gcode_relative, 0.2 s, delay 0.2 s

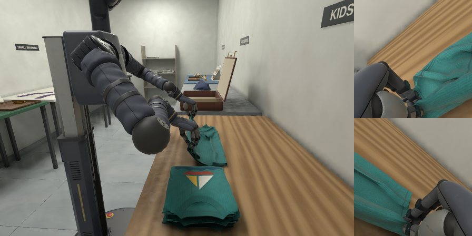R 397 -137 88, 18 -3 -98, 97 -19 18, 0, tips 15 38 124, 22 51 126, 5 52 126, -12 47 122, -27 49 109. L 466 259 89, 17 -3 -98, -97 19 -18, 0, tips 15 -37 126, 21 -52 126, 7 -51 127, -12 -47 122, -28 -49 109. Base. Camera 261 -907 443, 9 95 -29, 99 -10 -2

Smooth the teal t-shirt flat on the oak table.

T1 G91 G1 X9.7 Y-2.0 Z16.6 A-0.3 B-1.1 C0.0 S0.0
T2 G91 G1 X10.9 Y-1.3 Z16.5 A-0.3 B-1.1 C0.0 S0.0
